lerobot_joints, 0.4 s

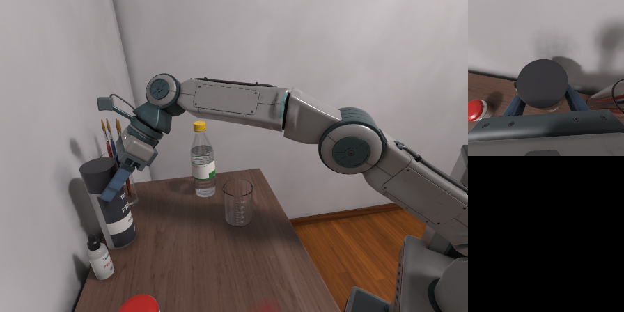R joints 72 51 -1 35 35 66 131, 401 -699 967, 62 -29 -73, -48 -88 -6, 67. Torso joints 308. Camera 592 -248 1245, -73 -51 -46, -56 83 -2
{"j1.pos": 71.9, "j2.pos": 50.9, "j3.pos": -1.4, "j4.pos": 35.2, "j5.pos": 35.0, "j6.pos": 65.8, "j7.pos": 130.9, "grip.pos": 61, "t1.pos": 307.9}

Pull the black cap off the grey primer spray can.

{"j1.pos": 74.1, "j2.pos": 44.3, "j3.pos": -0.4, "j4.pos": 47.0, "j5.pos": 36.4, "j6.pos": 62.3, "j7.pos": 126.0, "grip.pos": 52, "t1.pos": 308.0}
